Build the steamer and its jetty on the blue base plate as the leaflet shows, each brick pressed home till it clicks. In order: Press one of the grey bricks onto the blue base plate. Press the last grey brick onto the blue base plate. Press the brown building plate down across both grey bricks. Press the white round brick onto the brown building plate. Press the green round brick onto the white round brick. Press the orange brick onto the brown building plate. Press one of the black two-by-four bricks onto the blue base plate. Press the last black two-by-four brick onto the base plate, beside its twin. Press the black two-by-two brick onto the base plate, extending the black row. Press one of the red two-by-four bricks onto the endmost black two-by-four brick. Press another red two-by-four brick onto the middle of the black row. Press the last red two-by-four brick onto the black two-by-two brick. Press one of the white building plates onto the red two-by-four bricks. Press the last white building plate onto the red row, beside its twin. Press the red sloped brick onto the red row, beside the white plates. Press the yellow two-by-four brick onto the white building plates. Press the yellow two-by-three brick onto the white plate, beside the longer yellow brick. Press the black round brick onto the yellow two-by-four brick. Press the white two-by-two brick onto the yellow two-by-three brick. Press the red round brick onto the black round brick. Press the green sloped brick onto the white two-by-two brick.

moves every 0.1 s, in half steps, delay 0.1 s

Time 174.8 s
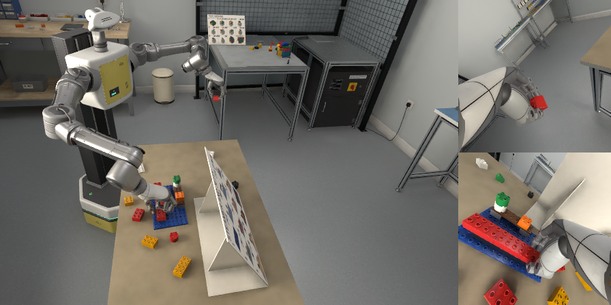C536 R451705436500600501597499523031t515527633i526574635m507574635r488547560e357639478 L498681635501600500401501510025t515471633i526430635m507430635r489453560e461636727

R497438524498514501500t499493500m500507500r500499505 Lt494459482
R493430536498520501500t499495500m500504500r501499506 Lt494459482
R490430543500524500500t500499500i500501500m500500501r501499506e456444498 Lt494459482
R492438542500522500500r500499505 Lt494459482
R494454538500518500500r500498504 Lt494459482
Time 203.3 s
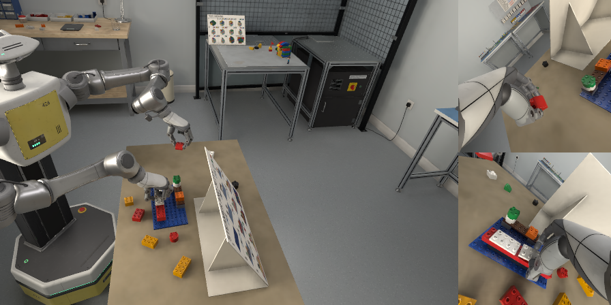C536 R449701445500600500597500526013t516530622i518571623m507548570r489545562e363637374 L461681510500600500400500510025t515471633i526430635m507430635r489453560e424635602

Lt494459482
Lt494459482i498520493
R498500501506500498500 Lt494459482
R497504502517504496500 Lt494459482
R497508502519504497500 Lt494459482
R496508501518504498500 Lt494459482i496519493
R497506499511502498500 Lt494459482
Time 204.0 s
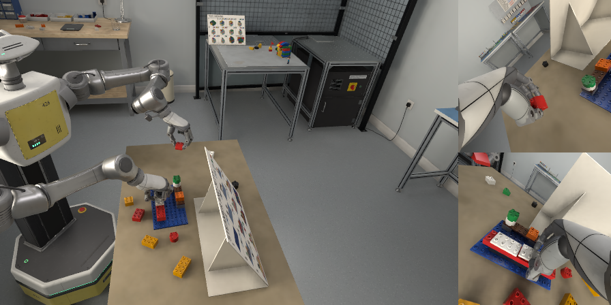C536 R449702446502599510597496524013t516530622i518571623m507548570r489545562e360642372 L461681510500600500400500510025t515471633i527430635m507430635r489453560e424635602

R497506499 Lt494459482
R498506501 Lt494459482i496520493
R498504501 Lt494459482
R497504499 Lt494459482
R497504499 Lt494459482
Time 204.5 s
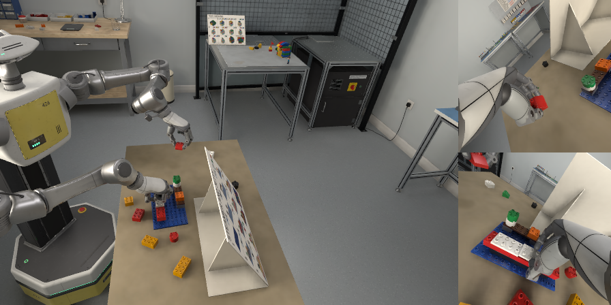C536 R449703447503599513597494523013t516530622i518571623m507548570r489545562e359644371 L461681510500600500400500510025t515471633i526430635m507430635r489453560e424635602

Lt494459482
Lt494459482
Rt500504500i501495499 Lt494459482
Lt494459482
Lt494459482
Rt500510497i502490496m500500501r500500501 Lt494459482
Rt501518494i503483492 Lt494459482
R497506499t502522493i504479490m500500499r500501500 Lt494459482
R498512501t502522493r500501498 Lt494459482
R498518501t502522492m500501498 Lt494459482
R498526501500498500500t502522492 Lt494459482
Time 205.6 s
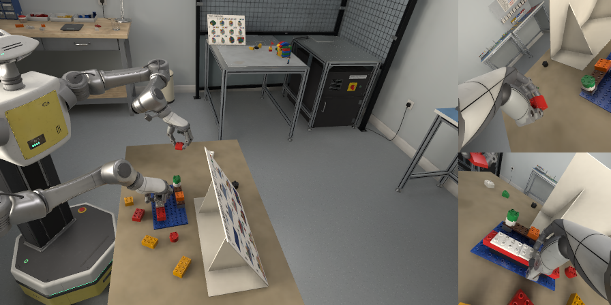C536 R449704446503599513597494523013t516531622i520571623m507548569r489546561e359645371 L461681510500600500400500510025t515471633i526430635m507430635r489453560e424635602

R498528501t501522493 Lt494459482
R498526501t502522493m500500499 Lt494459482
Rt502523493 Lt494459482i497521492
Rt502523493 Lt494459482
Rt502522494 Lt494459482
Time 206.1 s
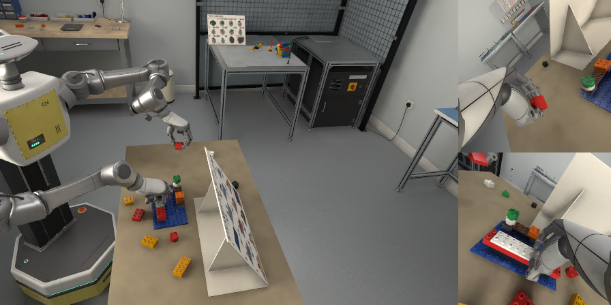C536 R449705446504599513597493523013t516530621i520571623m507549568r489546561e359646371 L461681510500600500400500510025t515471633i527430635m507430635r489453560e424636602

R497514502t501510498i501490497e505502504 Lt494459482i496520493
R497504502t500500499i500500501e504494502 Lt494459482
R497500502t500499500i500501500e504492502 Lt494459482
Rt500499500 Lt494459482
R496490501t500499500i500502500 L494494487500498500500t494459482
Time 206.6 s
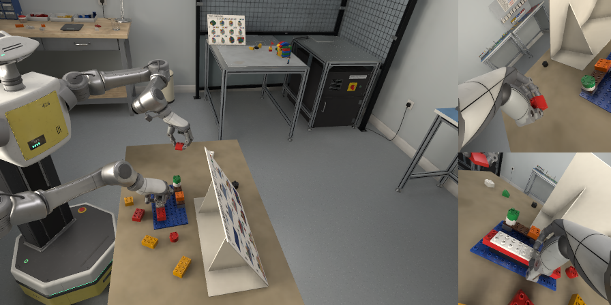C536 R449705447503599513597494523015t516529621i520571623m507549568r489546561e360644371 L461682510500600500400500510025t515471633i528430635m507430635r489453560e424636602

R496476501497500499500t500498500i500502500 L491490468500496500500t494459482
R493464490496502501500t499495500i499506500m500499502r500499502 L489492440500492500500t494459482
R488454475496504501500t499494501i498507501m500499506r500498505 L488500417500490500500t494459482
R477450451496508501500t499495501m500499506r500499506 L487508401500488500500t494459482
R466450431496510501500i498503500m500500507r500499506 L485512392502486499500t494459482e539518375
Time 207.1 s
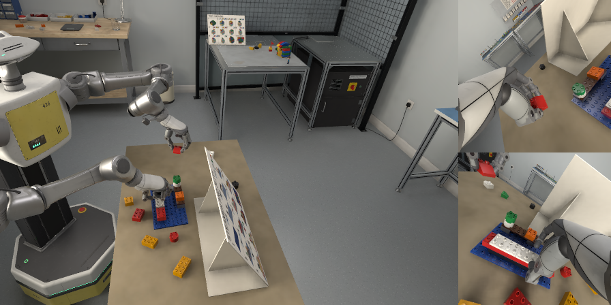C536 R447697443503599510597495522023t515524622i518578624m507547572r489545564e356638369 L460681497500600500400500504025t515471633i528430635m507430635r489453560e432639584

R460452419497512502500m500500506r500499505 L484514390502486499500t494459482i495520492e531514373
R459454414497512502500t500499500m500500505r500499504e438454465 L486516389499486498500t494459482e521496377
R458458412497512502500m500500503 L485520392499486498500t494459482i496521492e513488378
R458454412495512503500 L486518394499488498500t494459482
R455460412495512503500m500500501 L486524394500488500500t494459482e498486381
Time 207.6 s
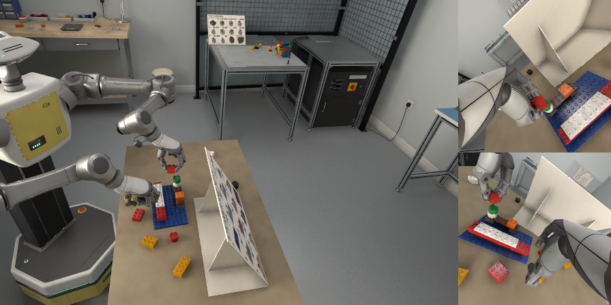C536 R438686422503600507599496511026t515521622i517580623m507547579r489544571e339627359 L457686469500600500400500491025t515471633i526430635m507430635r489453560e437639553

R457460411495512503500 L486524394497486499500t494459482e490488381
R459462410497512502500 L489522397499486498500t494459482e484498386
R458464412497512502500 L488526402499488498500t494459482e480518391
R459470417495512503500 L489528416499490498500t494459482e476522403
R464468421494512502500 L491522429497490499500t494459482
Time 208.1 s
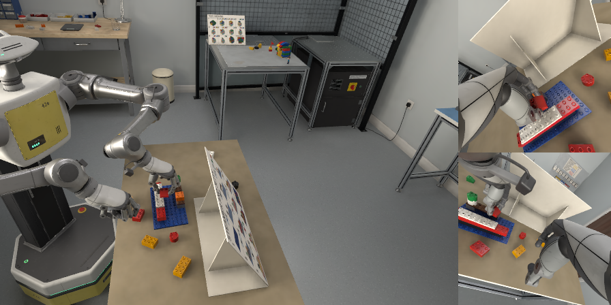C536 R427677398502600504600498501026t515521622i517580623m507547580r489544571e320619354 L454693442499600501402500479025t515471633i526430635m507430635r489453560e433639524

R467480433495510503500 L494526451497492499500t494459482
R472490444495508503500 L496528472t494459482
R481498465495506503500 L501522490t494459482
L502510499t494459482
R498500501 Lt494459482
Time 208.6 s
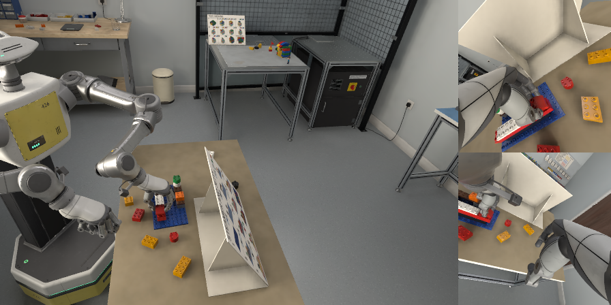C536 R420674383500600500600500493026t515521622i517580623m507547580r489544571e311617353 L453699432500600501403500475025t515471633i526430635m507430635r489453560e429642515

Lt494459482
Lt494459482
Lt494459482
Lt494459482
R501498504 Lt494459482
Lt494459482
Lt494459482
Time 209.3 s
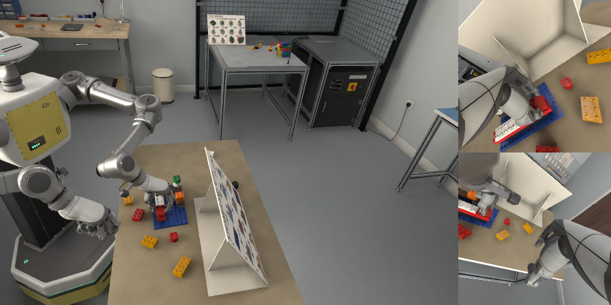C536 R420674383500600500600500493026t515521622i517580623m507547580r489544571e312617353 L453699432500600500403500475025t515471633i526430635m507430635r489453560e429642515

Lt494459482
Lt494459482
L498498504500498500500t494459482
L498504504t494459482
L499508503497498499500t494459482
L499508503497498499500t495459482
L501504504t495459482
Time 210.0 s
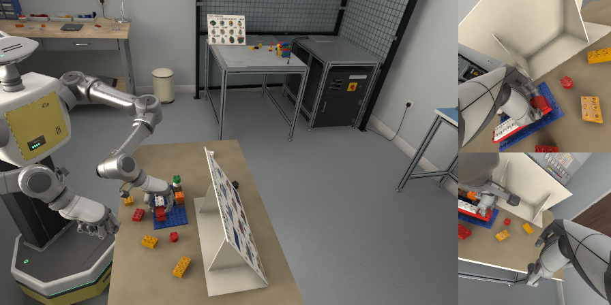C536 R420674383500600500600500493026t515521622i517580623m507547580r489544571e312617353 L453700432500600499403500474025t515471633i526430635m507430635r489453560e429644516

L499504503t495459482
L499504503t495459482
Lt495459482
L498504501t495459482
Lt495459482
Lt495459482
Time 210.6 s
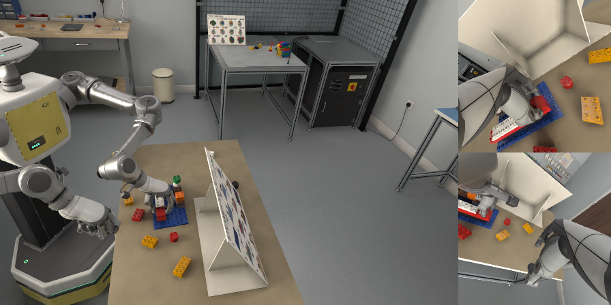C536 R420674384500600500600500493026t515521622i517580623m507547580r489544571e312617353 L453701432500600499404500473025t515471633i526430635m507430635r489453560e429644515

R499498503 Lt495459482
Lt495459482
L498504504t495459482
L498508504t495459482
L498512504t495459482
L497516502t495459483
L497522502t495459483
Lt495459483
Lt505458481m499520491
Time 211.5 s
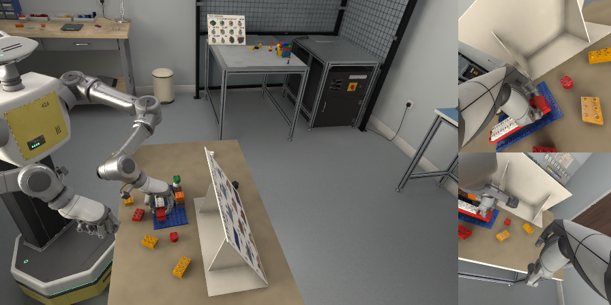C536 R420674384500600500600500493026t515521622i517580623m507547580r489544571e312617353 L453702432501600499404500473025t515471633i526430635m507430634r489453560e429645515

Lt505457481
Lt505457481
Lt505458481
Rt499497504i500505505m500500506 Lt505458481
Rt497488510i502515511m499503525 Lt505458481
Rt495477511i504525511m498527546 Lt505458481
Rt495474506i505522506m499554546 Lt505458481
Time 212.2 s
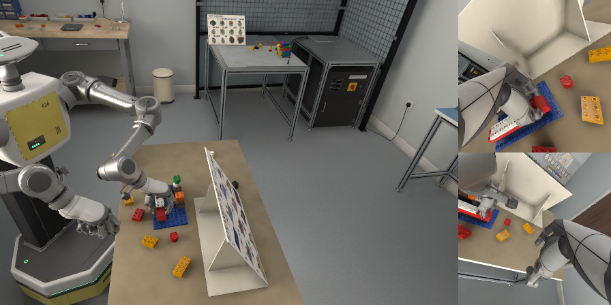C536 R420674384500600500600500493049t512509632i519597634m505552608r489544571e312617353 L453702432500600499404500473025t515471633i526430635m508430634r489453560e429645515

Ri506514501m501554527 Lt505458481m497520491
Ri505506499m502539507 Lt506458481
Rt499496499m501518500 Lt506458481
Lt506458481
Rt500499500 Lt506458481
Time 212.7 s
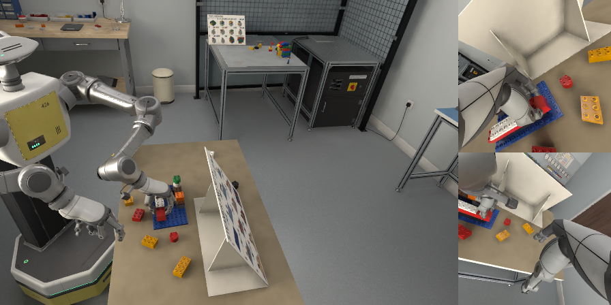C536 R420674384500600500600500493104t509490633i525608636m506612635r489544571e312617353 L453702432500600499404500474025t515471633i526430635m506430634r489453560e429645515

Rt501506501i501502499m500496500 L499510503t503473491i498513496m500512495
Rt502510501i501499499m500492500 L499504503t500495499i500502499m500502499
R507498503t502512501i500496499m500489500 L498502504t500501500i500499500m500499500
R518498502500502500500t502511500i500496498m500489500 L498500504
R534500504499506498500t502510500i500496498m500489500 L498494504
R548508504499508498500t502510500i500495499m500489500 L497480502t500499500
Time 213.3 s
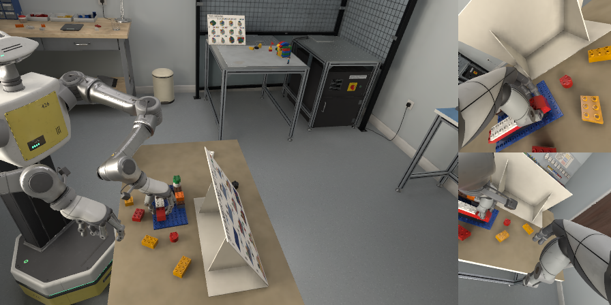C536 R423674383500600500600500492079t511504634i525601636m506599635r489544571e315618353 L453702432500600499404500474029t515474634i526428635m506428635r489453560e429645516

R558518504500510500500t502510500i500493500m501489500e565514512 L501466509500502500500t500502500i500497500m500497500e503476505
R569528502500512500500t502510500i500490500m501489500e576518516 L511456527500510500500t499506500i500492500m500492500r500502504
R574532503499514498500t501509500i500490500m500490500 L523456552500518500500t499507500m500491500r500501505
R577536504499512498500t500502500i500489500m500495500 L533466579500524500500t499504500i499495500m500495500r500501506
R577538504499512498500t500502500i500494500m500497500 L541476598500528500500t500500501r500501506
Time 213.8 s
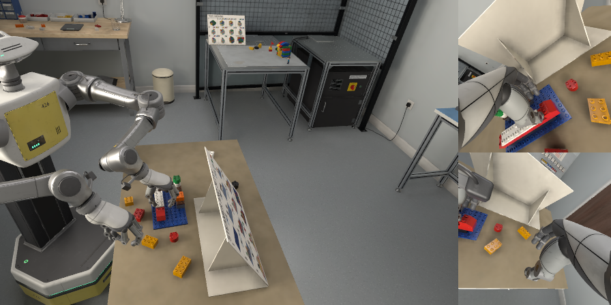C536 R440680384500600500598500482050t513519634i525588635m507582635r489544571e333623357 L456693439500600499402500482043t514480634i526421635m506420635r489454564e434639528

R574540503499514498500t500502500i500495500 L546482604501530502500t500499500r500501505e524486626
R573540502498514497500t500501500i500499500 L547484606501530502500r500502504e514482625
R572540500498514497500t501511498i500494499m500494498r500500499 L544486605500528500500m501500501e505486626
R569542499499512498500t500501500i500498500m499500500r500500501e572536539 L544490605500528500500e496494623
R566540502499512498500t500506500i500496500m500497500r500500499e567530542 L545492607501530502500e490494622
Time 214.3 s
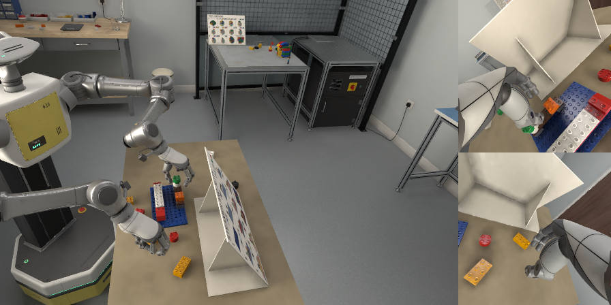C536 R459691383500600500596500471038t514525633i525580635m507577634r489544571e351632365 L468690465500600499400500508043t514479634i525420635m507419635r489457571e437635561

R557538503499510498500t499496501i500501500m500503501r500500501 L546496604500530500500e482492613
R547536502499510498500 L541500598500528500500
R539530500498508497500i500501500 L536502586500524500500
R528526498498508497500 L530508569500522500500
R516522499 L520512552500516500500
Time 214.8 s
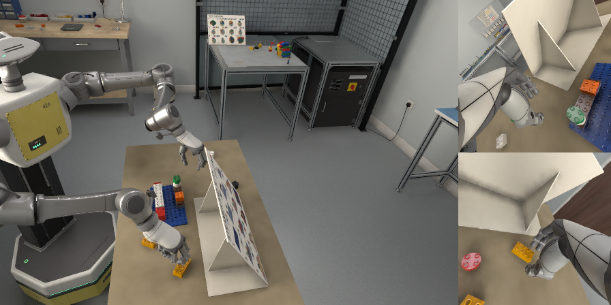C536 R473700384500600500593500464042t514522634i525580635m507580635r489544572e362638373 L479690489500600500405500532043t514479634i525420635m507419636r489457571e431634587

R506512498 L511508527
hold
L497498499500500500500
R497498499
hold
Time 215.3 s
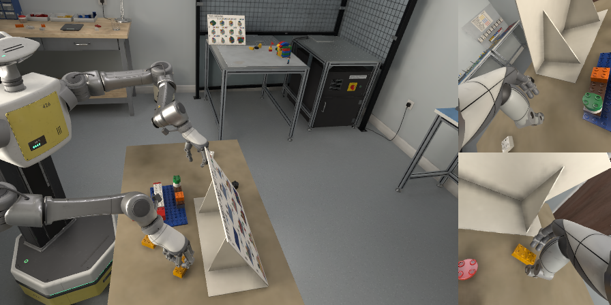C536 R474703383500600499593499462042t514522634i525580635m507580635r489544572e363640374 L481691494500600500407500538043t514479634i525420635m507419636r489457571e430634590

L497500499
hold
R496498498 L498500497
L498500497
hold
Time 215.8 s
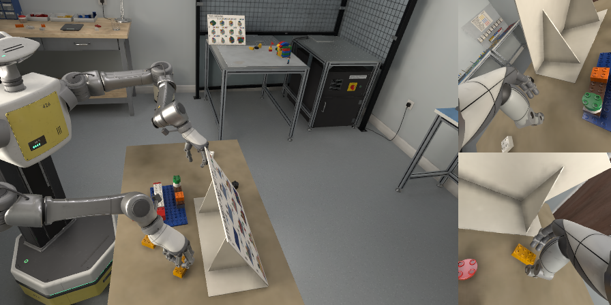C536 R474703383500600499593499462042t514522634i525580635m507580635r489544572e363640374 L481692494500600500407500538043t514479634i525420635m507419636r489457571e430634590

hold
R508506502 L497498499
R518516502
R519522504500502500500
R511524502t500502500i500499500m500499500
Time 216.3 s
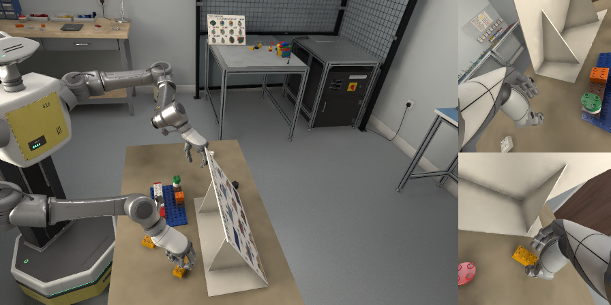C536 R477706384500600500592500462042t514522634i525580635m507580635r489544572e366642377 L481692494500600500407500537043t514479634i525420635m507419636r489457571e430634589

R503524501t501505500i500496500m500495500
R498524501t501505500
R498518501t501505500i500496500m500495500e507508510
R497512499t501504500i500496500m500495500e508504509
R497504499t501504500i500496500e507504507
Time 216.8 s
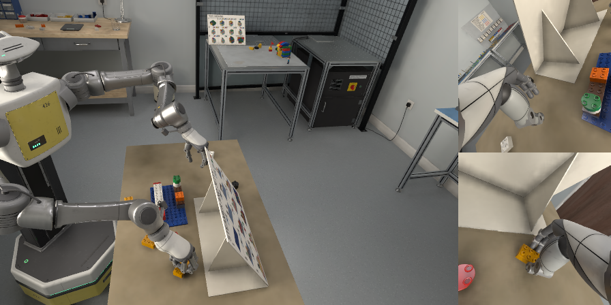C536 R478711384500600499592500461030t515528634i525575635m507574635r489544572e367644378 L481691494500600500407500538043t514479634i525420635m507419636r489457571e430634589

Rt500499500i500496500m500501500
R498502501t501508498m500496498r500500499
Rt502525492i499490497m499488496r500500497
Rt505540483i498483494m499481492
R497500499t505542481i498480493m499480492r500500497
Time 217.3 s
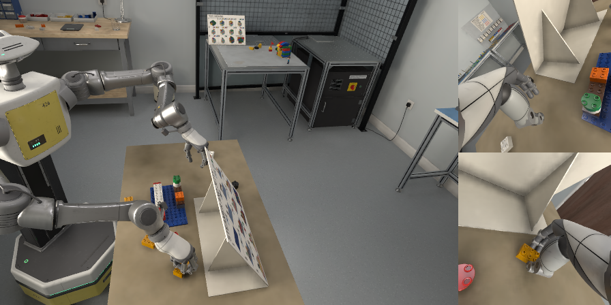C536 R478712384500600499592499461026t515530634i525572635m507572635r489544569e367645378 L481692494500600500407500538043t514479634i525420635m507419636r489457571e430634589

Rt505542481i497479493m499479491r500500497
Rt505541481i497479493r500500497
R497498499t505541481r500500497
R497482502500498500500t505541481r500501497
R496464505500496500500t505541481r500501497
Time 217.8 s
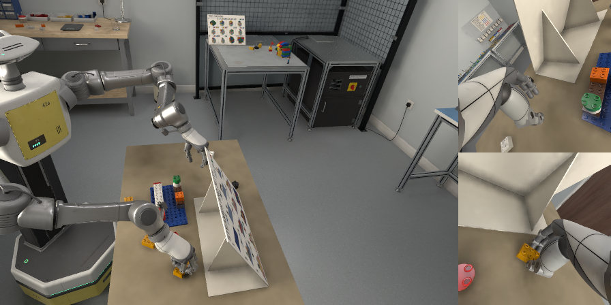C536 R478711384500600499592499462025t515531634i525573635m506572635r489544564e367644378 L481692494500600500407500537043t514479634i525420635m507419636r489457571e430634589

R490446521499490498500t505541481r500501497
R479438541500484500500t504541481r500501497
R467442566500480500500t504541481
R460452584500478500500t504541481r500501499
R456462597500476500500t504541481r500501499e490470492
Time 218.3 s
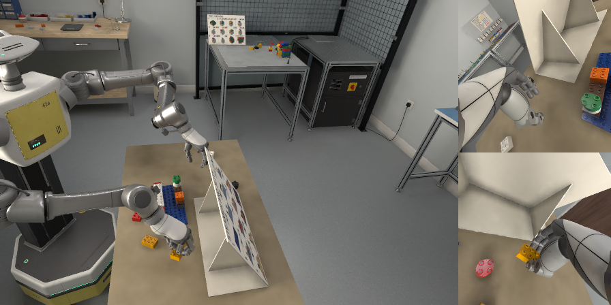C536 R473698396502600499597498475025t515531634i525573635m506572635r489546561e362637374 L481692494500600500407500537043t514479634i525420635m507419636r489457571e430634589

R454470600501474502500t504541481
R454476600501474502500t504541481
R454482603501474502500t504541481
R452486604501474502500t504541481
R452490604502476503500t504541481
